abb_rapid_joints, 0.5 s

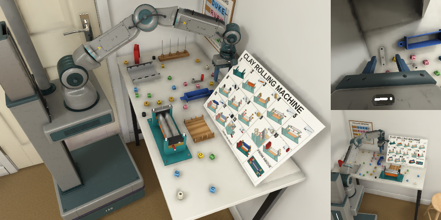R joints 3 57 -40 56 33 77 68, 685 -233 68, -1 0 -100, -97 25 1, 55. Torso joints 430. Camera 24 -932 796, 32 62 -72, 89 -46 0
MoveAbsJ [3.2,57.3,-40.0,55.8,33.4,77.0,68.1], vmax, fine, tool0;
g_MoveTo 55.2;
Set_torso [429.8];

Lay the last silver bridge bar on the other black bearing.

MoveAbsJ [3.1,57.8,-39.6,57.1,33.7,75.0,67.7], vmax, fine, tool0;
